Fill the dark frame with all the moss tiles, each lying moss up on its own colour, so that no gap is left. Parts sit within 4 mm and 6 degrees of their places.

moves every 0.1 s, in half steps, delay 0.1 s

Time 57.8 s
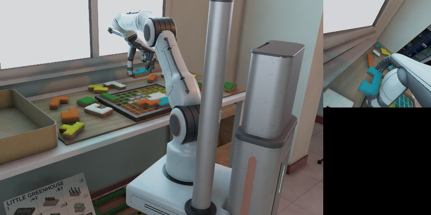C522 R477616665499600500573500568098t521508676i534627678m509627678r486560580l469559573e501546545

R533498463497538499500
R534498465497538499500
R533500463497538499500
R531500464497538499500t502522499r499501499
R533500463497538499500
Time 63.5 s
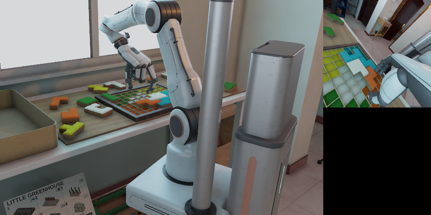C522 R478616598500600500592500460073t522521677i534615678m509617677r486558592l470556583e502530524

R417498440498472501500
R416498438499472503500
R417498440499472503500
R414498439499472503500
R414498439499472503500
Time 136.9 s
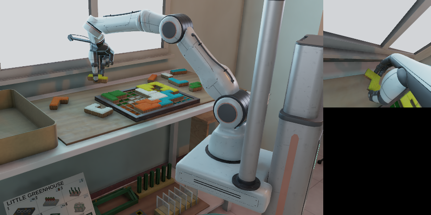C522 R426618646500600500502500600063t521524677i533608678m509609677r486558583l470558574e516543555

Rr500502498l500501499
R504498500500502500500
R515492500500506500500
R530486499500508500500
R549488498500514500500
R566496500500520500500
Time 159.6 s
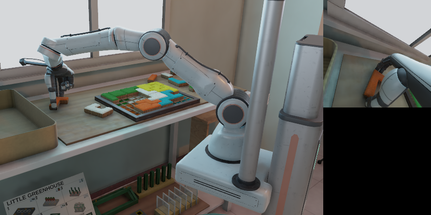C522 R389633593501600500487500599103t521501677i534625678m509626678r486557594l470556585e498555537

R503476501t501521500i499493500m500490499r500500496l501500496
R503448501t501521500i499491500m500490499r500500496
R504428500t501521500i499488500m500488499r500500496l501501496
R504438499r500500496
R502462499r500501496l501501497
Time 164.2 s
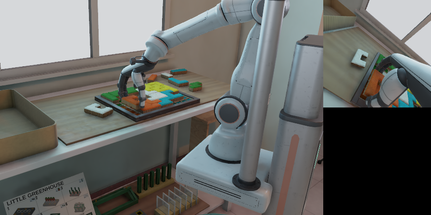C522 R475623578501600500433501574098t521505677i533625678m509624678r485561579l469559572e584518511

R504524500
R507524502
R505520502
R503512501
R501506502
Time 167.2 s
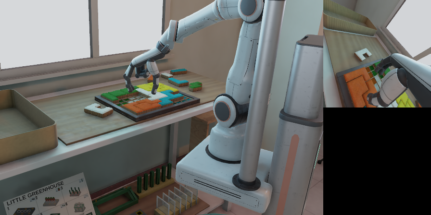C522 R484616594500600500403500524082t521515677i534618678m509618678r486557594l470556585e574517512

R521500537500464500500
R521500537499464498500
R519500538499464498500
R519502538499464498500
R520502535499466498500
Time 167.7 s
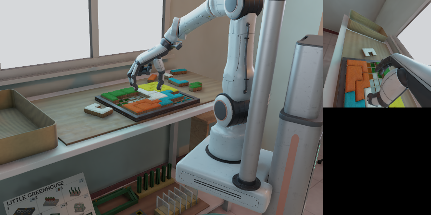C522 R489616604499600500401499489082t521515677i534618678m509618678r486557594l470556585e565517526

R520500535499466498500
R520500535500464500500
R518502536500464500500
R518504536499464498500
R518512534499466498500
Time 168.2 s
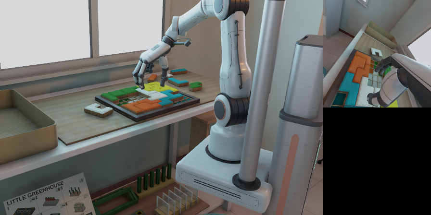C522 R494616614498600500410499456082t521515677i534618678m509618678r486557594l470556585e560520542

R515524526499474498500
R510528515501484497500
R505518507501492497500
hold
hold
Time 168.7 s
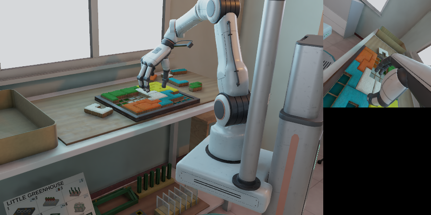C522 R498621620499600500421499438082t521515677i534618678m509618678r486557594l470556585e556524554

hold
hold
hold
R503498497
hold
R501498497
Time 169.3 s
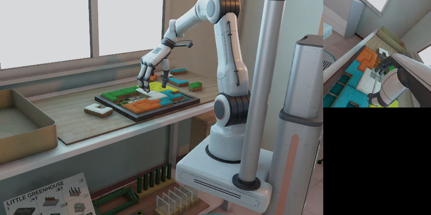C522 R498621620500600500421500438082t521515677i534618678m509618678r486557594l470556585e556524554

hold
hold
B500499500
B497492500
B494481500
B490469500
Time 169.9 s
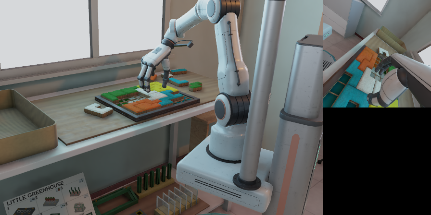C522 R499621621500600500421500438082t521515677i534618678m509618678r486557594l470556585e557524554

B487459500
B484451500
B483444500
B481440501
B481439501
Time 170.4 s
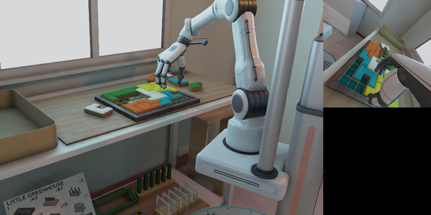C522 R520621639500600500421500438082t521515677i534618678m509618678r486557594l470556585e575524570

B481440500
B482444500
B484450500
B486457500
B489467500
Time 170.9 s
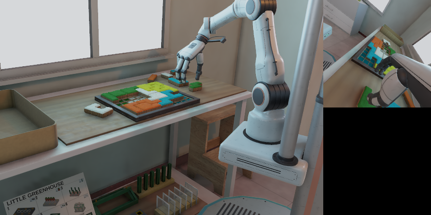C522 R544621660500600500421500438082t521515677i534618678m509618678r486557594l470556585e600524592

B493478500
B497489500
hold
hold
hold
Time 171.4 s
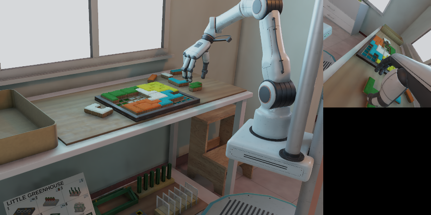C522 R550621665500600500421500438082t521515677i534618678m509618678r486557594l470556585e609524599

hold
R503510501
R503522503
R503528501500498500500
R502524499t500503500i500497500m500497500
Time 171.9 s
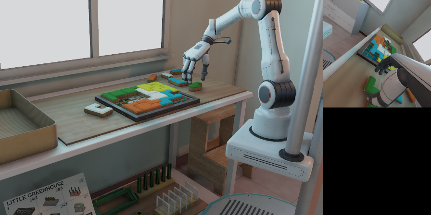C522 R551624666500600500422500438082t521515677i534618678m509618678r486557594l470556585e609525600

R501522497t500505500i500495500m500495500
R499520498i500495500m500495500
R500522500t500504500i500495500m500495500
R502520499t500504500i500495500m500495500
R502514499t500504500i500495500m500495500
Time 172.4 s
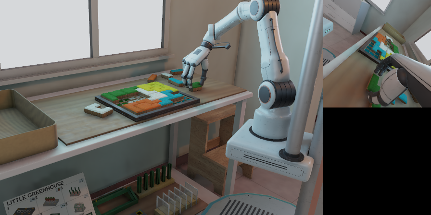C522 R551631666500600500422500437070t522520677i534612678m509611678r486557594l470556585e608526602

R501506497t500504500i500495500m500495500
R501502497t499500500i500499500m500499500
Rt500508499i500497499m500497499r500500498l500500499
Rt501516498i499494499m500494498r500500496l501500496
R500498500t502521497i499491499m500491498r500500496
R500490500r500500496l501501496
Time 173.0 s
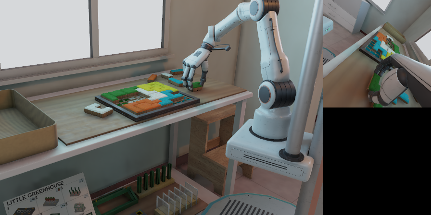C522 R551632666500600500422500437065t521522676i534608678m509608678r486557592l470556583e607526603

R501476497t502521497i499489499m500489498r500500496l501501496
R501450497r500500496
R502430499r500501496l500501497
R502440499t501521497r500501496l500501497
R500462500
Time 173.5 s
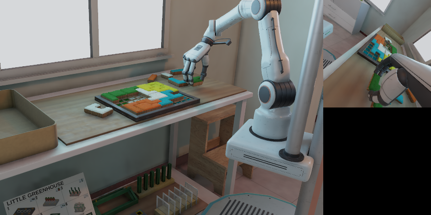C522 R551623666499600500422500437063t522523676i534608678m509608678r486557586l470557577e609525600

R499484498r499501496l500501497
hold
hold
R502498499r500502499l500501499
R499496498
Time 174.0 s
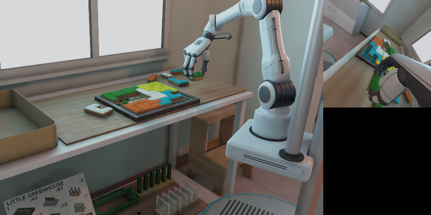C522 R551618666500600500422500437063t522523677i534607678m509607678r486558581l469559573e609524598

R490490491
R477484481r499502499
R460488468
R445496457
R431498445500498500500
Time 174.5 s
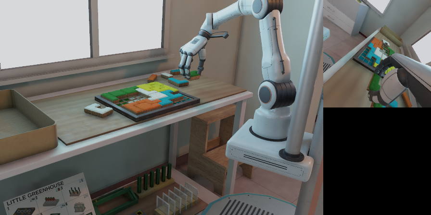C522 R544616661500600500422500437063t522523677i534607678m509607678r485561580l469560573e608523596

R425498439
R420498439501498502500
R420498439
R420498439
R420496439
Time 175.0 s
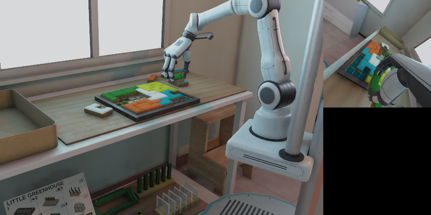C522 R523616645501600500423501436063t521523677i534607678m509607678r485561580l469560573e604522591

R420496439499498503500
R420498439
R420500439501498504500
R420498439
R420498439500498504500
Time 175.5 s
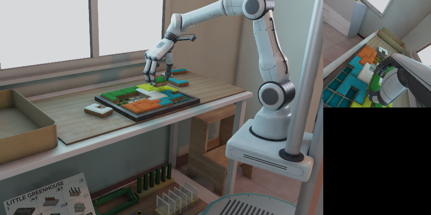C522 R501616628501600500424501435063t521523677i534607678m509607678r485561580l469560573e597523588

R420496439
R423498440
R421498441499498503500
R421498441
R421500441
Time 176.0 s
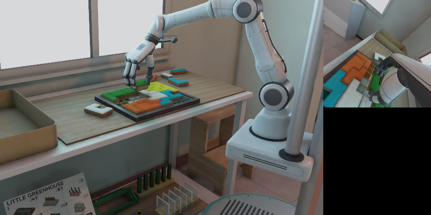C522 R478616611501600500425501434063t521523677i534607678m509607678r485561580l469560573e587526587

R429506446
R439514455501498504500
R457518467
R475516480
R488514492
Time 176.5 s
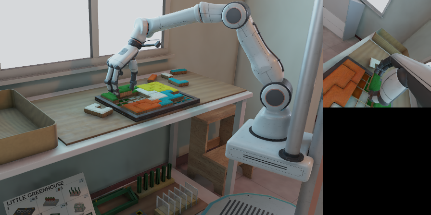C522 R462619598501600501426501433063t521523677i534607678m509607678r485561580l469560573e576532585

R497514497
R501510502499500503500
R503506501
hold
hold
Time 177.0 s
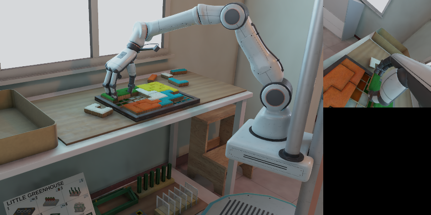C522 R461623598500600500426500433063t521523677i534607678m509607678r485561580l469560573e574533585

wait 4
R503496503
hold
hold
hold
R503500501500502500500
R503502503
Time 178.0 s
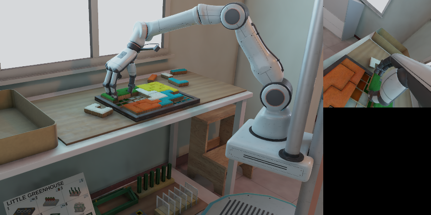C522 R461622598500600500426500433063t521523677i534607678m509607678r485561580l469560573e575533585

R503506503
R503510503
R503510501
R503508501
R502506499
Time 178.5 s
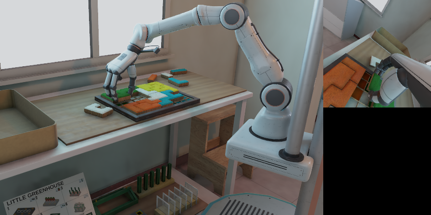C522 R461625599500600500425500434063t521523677i534607678m509607678r485561580l469560573e574533586

R502506499
Rt502521497m499490497
hold
R503498501
hold
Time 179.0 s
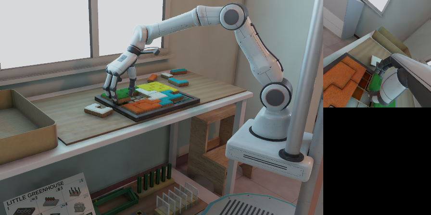C522 R461626599500600500425500434063t522523677i533607678m509607678r485561580l469560573e574533586

hold
R501504502
R498510505
R497512503
R501512502
R503508503
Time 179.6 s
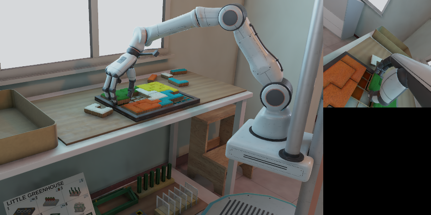C522 R460629599500600500425500433063t522523677i534608678m509607678r485561580l469560573e573534586

R503504503t501516498i500492499m500493499
R500500500t500505500i500497500m500497500
R499500498t500499500i500501500m500501500
R499500498t500499500
Rt500499500i500503500m500502500
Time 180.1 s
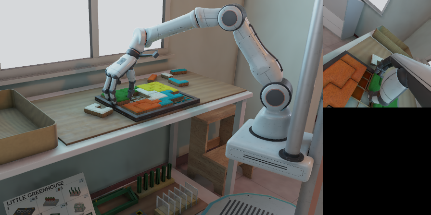C522 R460630599500600500425500434066t522521677i534608678m509608678r485561580l469560573e572535587

Rt500499500i500503500m500503500
Rt500496500i500508500m500506500r500499502l500499502
Ri499508500m500507500l500500504
Rt500498500i499508500m500506500r500497508l501498505
R502492499m500504500r500498506l502497508
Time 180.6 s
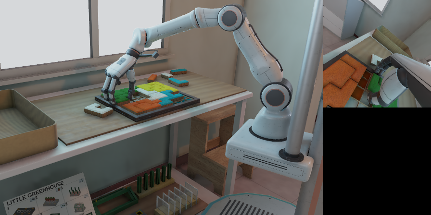C522 R460630599500600500425500434077t522517677i533615678m509615678r485560582l468559575e572535587

R503480501i500503500m500503500l502496505
R506466504i501499500m500499500r500500503l501498504
R511456511t500501500i501500500m499500500r500499506l501499504
R519454527t500507500i500494500m500494500
R529460547500502500500t500512500i500489500m500489500r500500504
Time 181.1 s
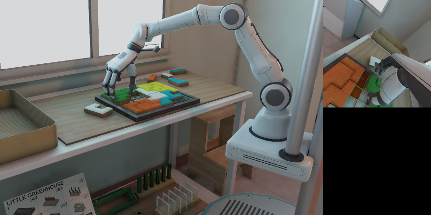C522 R461622600500600500425500434078t522518677i534618678m509617678r486557591l470555584e574533586

R542466563t500511500i500488500m500488500
R551474577499502498500t500510500i500488500m500488500
R557484585499502498500t500501500i500499500m500499500l500500499
R560492588499504498500t500508498i500496499m500496499r500500497l500501497
R560498588t499502500i500497500m500498500r500500501l500501500
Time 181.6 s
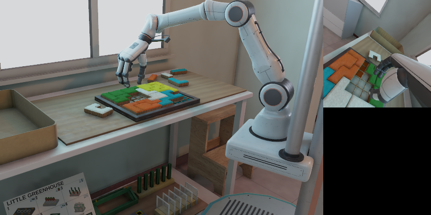C522 R473616620499600500424499435052t522530677i534604678m509603678r486557594l470555585e581531591

R562500592502502499500t500504499m500496499r500500499l501500500
R558500589502502499500t501509498i499494499m500494498r500501497l501500497
R558500589499504498500t500501500i500499500m500500501r500500501l501500500
R559500591t500504500i500498500m500498501r500500499l500500499
R561500590501502497500t499493502i501502501m500503502r500500503l500500503
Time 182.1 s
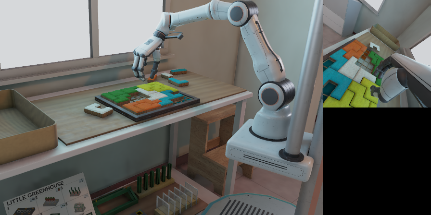C522 R489616645499600499422499438039t522538675i533598677m509599677r486557592l470556583e585532599

R560500588m500501500
R558498589502504499500
R558500589i500501500
R558500589501502497500
R558506589501502497500
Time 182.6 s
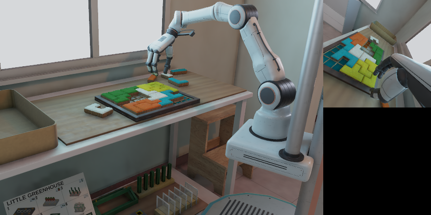C522 R505616670499600500420499439046t521533677i534600678m509600678r486557594l470556585e589536610

R557514585499504498500
R553522576
R545528566502502499500
R535528551
R524526534
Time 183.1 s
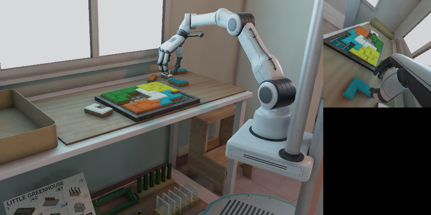C522 R519621691499600499419499441046t521533677i534600678m509600678r486557594l470556585e591546624

R514520518
R506514509
R503506501
hold
hold
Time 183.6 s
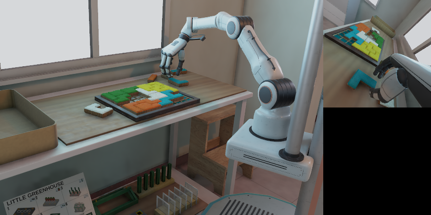C522 R522626695500600500419499441046t521533677i534600678m509600678r486557594l470556585e591550628

hold
R499498498
hold
R501502497t500505500i500496500m500497500
R501514497500502500500t500506500i500495500m500495500
R499524498t500506500i500495500
R499528498t500505500i500495500m500495500
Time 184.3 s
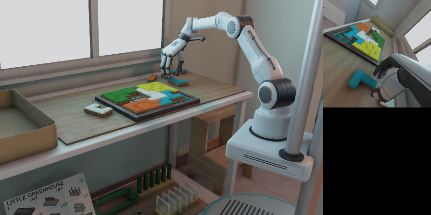C522 R521627695500600500419500442040t521536677i534597678m509597678r486557594l470556585e591550627

R501522497t500505500i500495500m500495500
R502512499t500505500i500495500m500495500
R502506499t500501500i500499500m501500500
Rt501509498i499496499m500497499r500500498l500500498
Rt501516495i498492497m500494497r500500496l501500496
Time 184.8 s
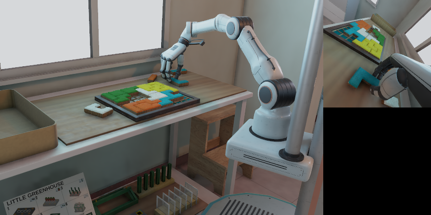C522 R521632695500600500418500442031t521540677i534592679m509592678r486557594l470556585e591551628

Rt502521494i498490497m499491497r500500496
R501496497t502519494m499491496r500500496l501501496
R501486497t502520494i499489497m499490496r500500496l501501496
R499472498r500500496
R499446498m500491497r500501496l500501497
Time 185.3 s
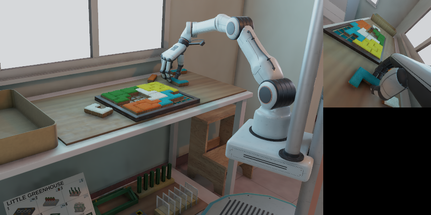C522 R521632695500600500418500442028t521542676i533592678m509592677r486557588l470557579e591550628

R501430497r500501496l500501497
R501440497
R501466497r499501496l500501497
R499486498
hold
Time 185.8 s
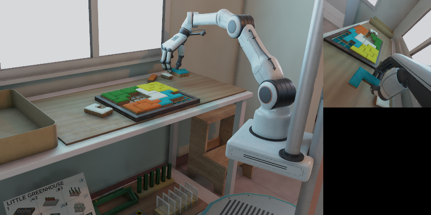C522 R521618695499600500418500442028t521542676i534592678m509592677r486558583l470558575e592548626

Rr500502498l500501499
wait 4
R501498497
hold
hold
R502490489500510500500
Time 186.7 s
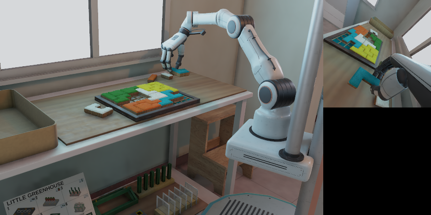C522 R521618695500600500418500442028t521542676i534592678m509592677r486560580l469560573e592549627

R505484481500520500500
R509484473502528499500
R509492469502534499500
R508496467501538502500
R508496467501538502500
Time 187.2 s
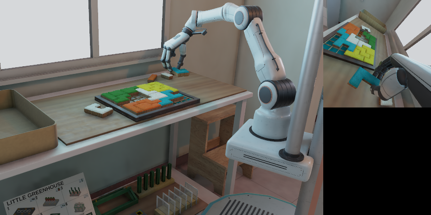C522 R523616689500600500407500463028t521543676i534592678m509592677r486560580l469560573e596538617

R508498467500536500500
R508496467500536500500
R509498469503538501500
R508496467503536501500
R508496467500536500500
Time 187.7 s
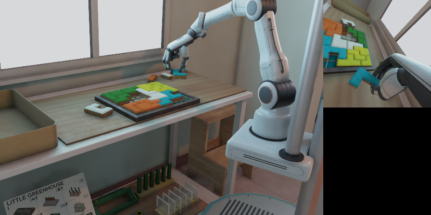C522 R525616681500600500400500499028t521543676i534592678m509592677r486560580l469560573e604526600

R508496467500536500500
R508498467502536499500
R508498467502536499500
R508496467500536500500
R509496469500536500500
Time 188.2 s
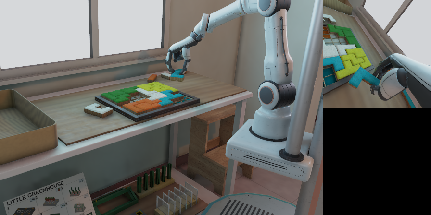C522 R527616672500600500406500534028t521542676i534592678m509592677r486560580l469560573e610519584

R508498467502536499500
R508498467502536499500
R507498469500536500500
R507498469499536498500
R507498467499536498500
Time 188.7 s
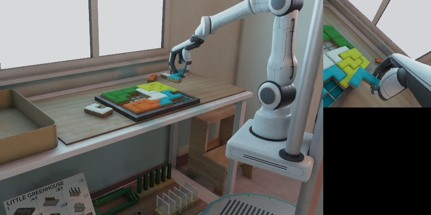C522 R529616664500600500423500564028t521543676i534592678m509592677r486560580l469560573e617517571

R507498469499536498500
R507498469499536498500
R507500469499536498500
R507500469500536500500
R509500469499536498500
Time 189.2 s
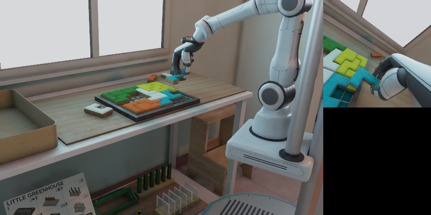C522 R531616655500600500450500586028t521543676i534592678m509592677r486560580l469560573e623517564

R509498469499536498500
R507498469499538498500
R507500469499538498500
R508500471499538498500
R510500470499538498500
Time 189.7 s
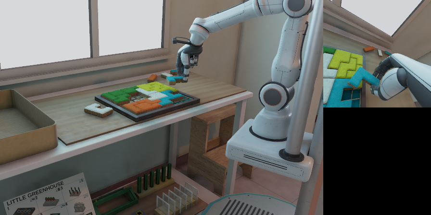C522 R533616647499600500482499598028t521543676i534592678m509592677r486560580l469560573e626517562

R509500469499538496500
R508500467497538497500
R508500467497538499500
R509500469497538499500
R507502469497538497500
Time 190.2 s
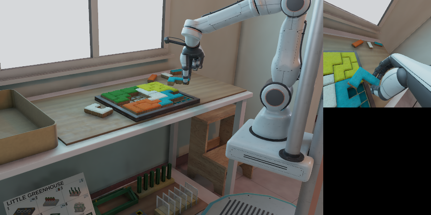C522 R536616638499600501518499598028t521543676i534592678m509592677r486560580l469560573e624517564

R507502469497538497500
R509502469497538497500
R509500469497538499500
R508500467497538499500
R508508467497538497500
